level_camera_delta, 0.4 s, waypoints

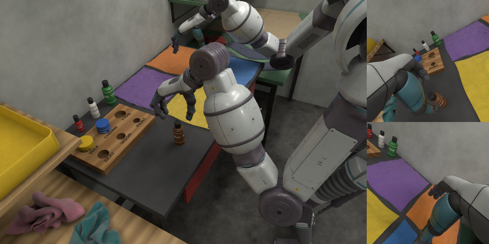R -10 590 1095, 0 100 0, -95 0 30, 119, tips 21 -14 152, 30 130 154, 6 130 155. L -64 577 658, -1 100 0, 95 1 -31, 64, tips 21 -16 153, 30 -100 155, 5 -100 154. Base. Camera 1560, -5 68 73, 100 7 0

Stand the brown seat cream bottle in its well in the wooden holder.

R500500500500500500500 L501567500500500499499t500500500i500500500m500500500
